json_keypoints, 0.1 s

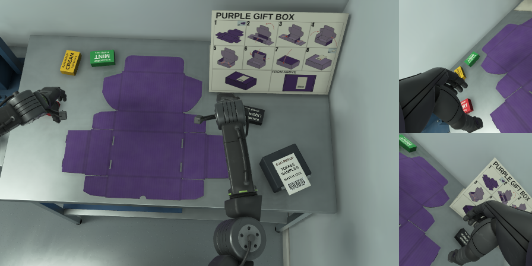R 724 -113 1059, -10 -2 -99, 96 25 -11, 60, tips 13 3 105, 18 76 106, 3 76 105, -10 77 102, -24 78 91. L 602 343 1059, -10 -2 -99, -96 -25 11, 60, tips 13 -3 104, 18 -76 105, 3 -76 105, -10 -76 102, -23 -77 91. Base. Camera 262 -182 2160, 33 10 -94, 29 -96 1
{"right": {"points": [736.5, -110.5, 1178.4, 685.5, -123.4, 1063.3, 762.8, -103.4, 1054.9], "thumb": [12.6, 2.8, 104.6], "index": [17.6, 75.8, 105.6], "middle": [3.4, 75.5, 105.3], "ring": [-10.4, 76.5, 102.2], "little": [-23.6, 77.6, 90.8]}, "left": {"points": [613.9, 345.5, 1178.3, 563.2, 332.5, 1063.2, 640.1, 352.5, 1054.8], "thumb": [12.7, -3.4, 104.2], "index": [17.6, -75.7, 105.3], "middle": [3.4, -75.8, 105.3], "ring": [-10.4, -76.2, 102.2], "little": [-23.4, -77.3, 90.8]}, "base": [0.0, 0.0, 0.000]}

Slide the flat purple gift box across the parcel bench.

{"right": {"points": [737.1, -110.3, 1146.4, 686.1, -123.4, 1031.4, 763.3, -103.4, 1022.8], "thumb": [12.7, 3.5, 104.5], "index": [17.6, 76.1, 105.6], "ring": [-10.5, 76.4, 102.2], "little": [-23.7, 78.5, 90.2]}, "left": {"points": [614.2, 345.2, 1146.1, 563.4, 332.2, 1031.0, 640.5, 352.2, 1022.6], "thumb": [12.9, -3.1, 104.2], "index": [17.6, -76.0, 105.1], "middle": [3.4, -76.4, 105.3], "ring": [-10.5, -76.0, 102.2], "little": [-23.4, -77.2, 90.9]}}
